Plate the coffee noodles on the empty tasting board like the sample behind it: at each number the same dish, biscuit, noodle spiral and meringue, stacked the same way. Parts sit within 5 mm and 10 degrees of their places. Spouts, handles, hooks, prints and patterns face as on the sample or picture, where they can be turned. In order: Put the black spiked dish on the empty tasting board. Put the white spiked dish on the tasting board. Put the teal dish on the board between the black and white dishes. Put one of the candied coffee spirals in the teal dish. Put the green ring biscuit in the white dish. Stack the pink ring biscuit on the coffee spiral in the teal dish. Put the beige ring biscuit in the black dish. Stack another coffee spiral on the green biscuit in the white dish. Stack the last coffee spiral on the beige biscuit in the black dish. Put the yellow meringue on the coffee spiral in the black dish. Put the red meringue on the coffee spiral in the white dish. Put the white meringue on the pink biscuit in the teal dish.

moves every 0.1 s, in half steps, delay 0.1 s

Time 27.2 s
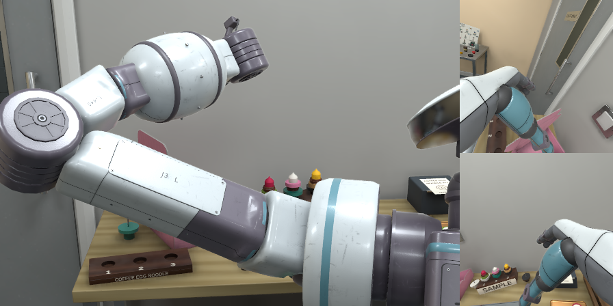C518 R632594572427563527511472595119t521486652i530630654m506630655e725665500 L467576564484562577598501520119t521513652i530370654m506370654e432563443

hold
Li499500500m500502500
Li497500500m500524498
Li494500500m500554482
Li493500499m502566454
Lm503548449
Lm502521463
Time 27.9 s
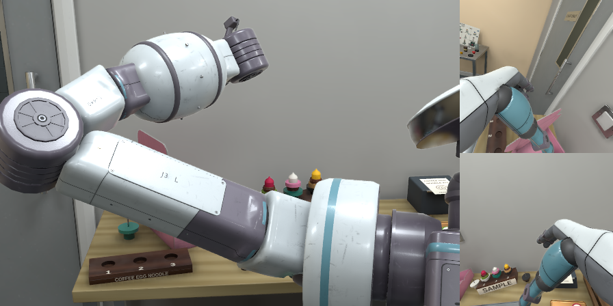C518 R632594572427563527511471595119t521486652i530630654m506630655e725665500 L467576564484562577598501520089t521514652i523373654m507435623e432563443

hold
Lm500502492
Lm500500494
B498497502
B494490508
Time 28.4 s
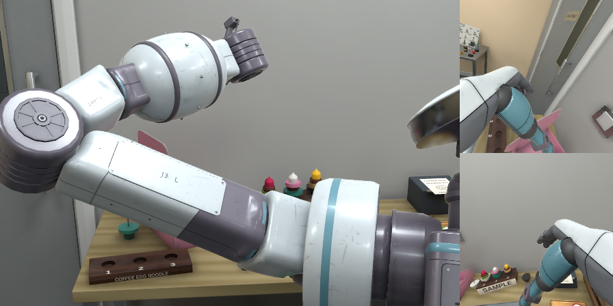C518 R632594572427563527511471595119t521486652i530630654m506630655e725665500 L467576564484562577598501520083t521514652i522375654m508446594e432563443

B489482515
B486478519
B487479517
B491485512
hold
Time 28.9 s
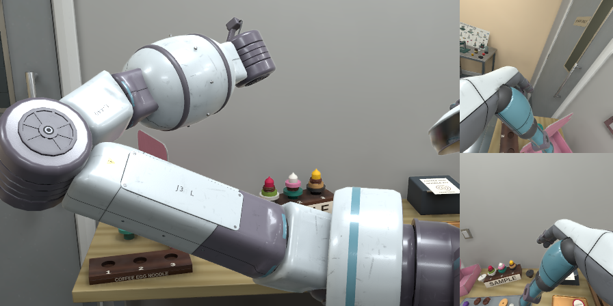C518 R632594565426563523506471596119t521486652i530630654m506630655e728664500 L467575548479562576597501526083t521514652i522375654m508445593e438563428

B500499501
B500500501
B499499502
B498497502
B497496503
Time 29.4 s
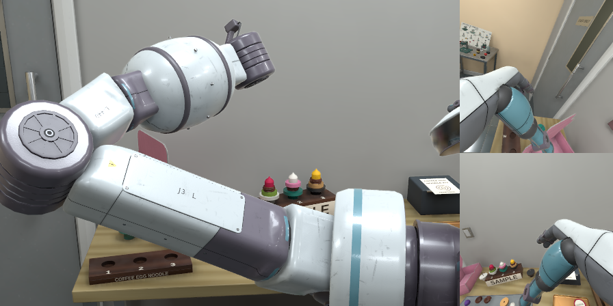C518 R631594566426563522505472596119t521486652i530630654m506630655e728665500 L467576547479562575596501526083t521514652i522375654m508445593e439563424

B497495504
B497495504
B497494504
B496494505
B495493506
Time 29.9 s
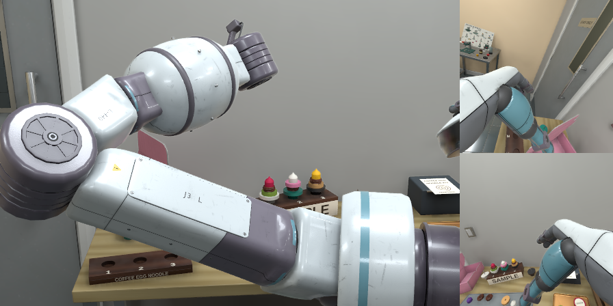C518 R631594564425563521503471596119t521486652i530630654m506630655e729665500 L467576543478562575596501528083t521514652i522375654m508445593e441563420

B495493506
B495492506
B495492507
B495491507
B495491507
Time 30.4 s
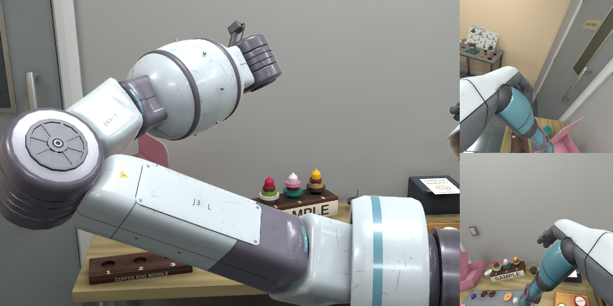C518 R631594561425563520501471596119t521486652i530630654m506630655e731665499 L467576537476562575595501530083t521514652i522375654m508445593e445563413

B495491507
B494491508
B494491508
B494491508
B495491507
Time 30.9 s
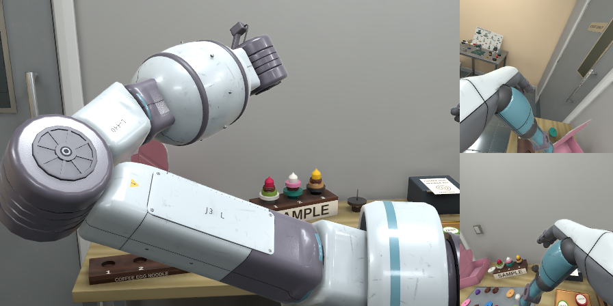C518 R631594558424563517498471596119t521486652i530630654m506630655e732665499 L468576529474562574594501533083t521514652i522375654m508445593e449563405

B495491507
B495492507
B494492507
B495492507
B495492507
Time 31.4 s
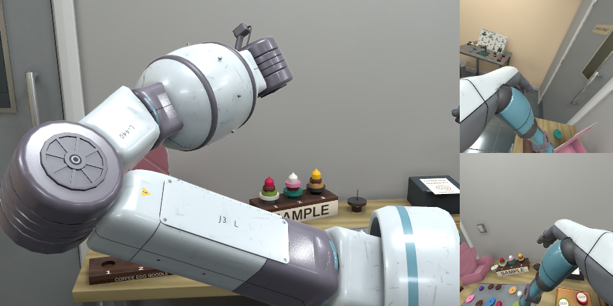C518 R631594556424563515496471596119t521486652i530630654m506630655e734665499 L469576522472562573593501535083t521514652i522375654m508445593e453563397

B496493506
B496493505
B496494505
B496495505
B497496504
